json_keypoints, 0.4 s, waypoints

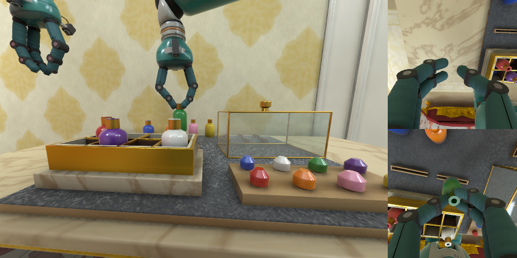R 520 78 938, 1 -6 -100, 27 -96 6, 8, tips 0 -13 145, 12 11 146, -12 12 146. L 466 375 1020, 0 -1 -100, -1 -100 1, 13, tips 0 16 146, 12 -14 147, -12 -14 147. Base. Head 5 8. Camera 182 8 918, 99 9 -14, 9 -100 0
{"right": {"points": [519.6, 85.6, 1057.5, 516.7, 91.3, 936.9, 524.2, 64.8, 938.6], "thumb": [0.0, -13.1, 144.8], "index": [11.5, 11.1, 146.2], "middle": [-11.5, 12.0, 146.4]}, "left": {"points": [465.0, 375.9, 1140.1, 465.3, 358.8, 1020.2, 465.7, 391.7, 1020.0], "thumb": [0.0, 15.7, 145.8], "index": [11.5, -14.4, 146.7], "middle": [-11.5, -14.3, 146.8]}, "base": [0.0, 0.0, 0.000], "head": [0.087, 0.140]}

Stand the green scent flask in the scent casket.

{"right": {"points": [439.3, 69.4, 1080.8, 437.0, 71.6, 960.4, 442.4, 52.0, 961.6], "thumb": [0.0, -1.2, 139.9], "index": [11.5, 3.6, 143.2], "middle": [-11.5, 2.5, 142.9]}, "left": {"points": [464.9, 375.9, 1139.9, 465.3, 358.8, 1020.0, 465.7, 391.7, 1019.9], "index": [11.5, -14.5, 146.7], "middle": [-11.5, -14.4, 146.7]}, "base": [0.0, -0.1, 0.000], "head": [0.086, 0.139]}
